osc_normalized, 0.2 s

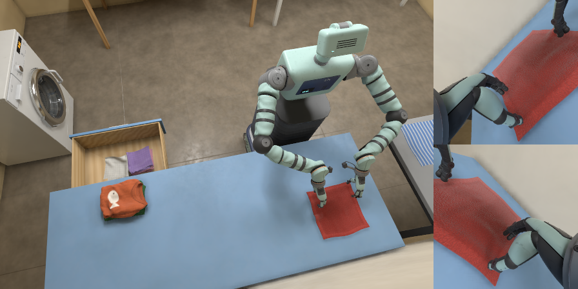R 592 -85 836, 1 7 -100, 100 1 1, 57, tips 13 4 105, 18 74 106, 4 73 106. L 584 100 837, 0 -7 -100, -100 0 0, 57, tips 12 -5 105, 18 -74 105, 4 -76 106. Base. Camera 794 -661 2147, -42 9 -90, 21 98 0

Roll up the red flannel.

[-0.022, 0.002, 0.001, 0.000, 0.000, 0.000, -0.22, 0.000, 0.023, 0.000, 0.000, -0.010, 0.000, 0.000, -0.017, 0.000, -0.021, 0.001, 0.002, -0.001, -0.007, 0.000, -0.24, 0.000, -0.022, -0.002, 0.000, 0.034, 0.002, 0.000, 0.034, 0.000, 0.000, 0.000, 0.000]
